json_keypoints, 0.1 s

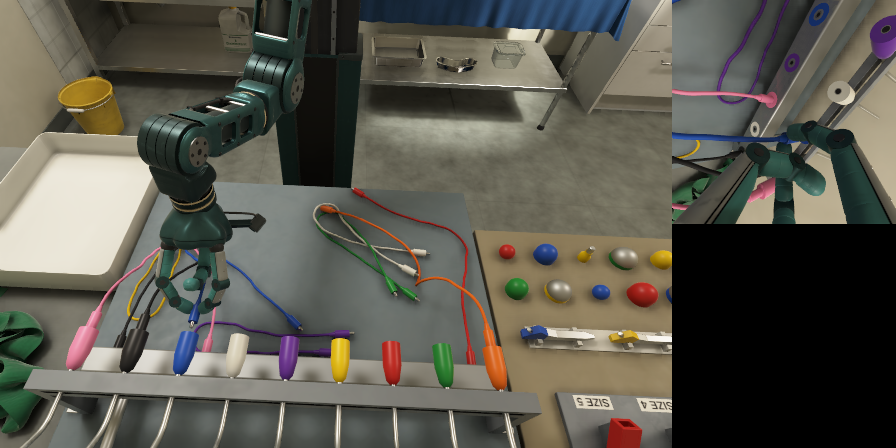R 572 -133 996, 68 -1 -73, 73 -1 68, 21, tips 0 30 106, 11 6 150, -12 7 150. Base. Camera 820 67 1526, -61 0 -79, -3 100 3
{"arm": {"points": [490.7, -132.5, 1084.6, 557.0, -133.3, 982.5, 587.2, -133.5, 1010.4], "thumb": [0.0, 29.7, 105.8], "index": [11.0, 6.3, 149.6], "middle": [-12.2, 7.0, 149.9]}, "base": [0.0, 0.0, 0.000]}

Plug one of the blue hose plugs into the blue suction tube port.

{"arm": {"points": [491.8, -131.7, 1084.5, 559.7, -132.5, 983.7, 586.9, -132.7, 1009.0], "thumb": [0.0, 29.7, 105.9], "index": [-9.2, -5.2, 135.4], "middle": [8.6, -4.8, 135.2]}, "base": [-0.1, 0.0, 0.000]}
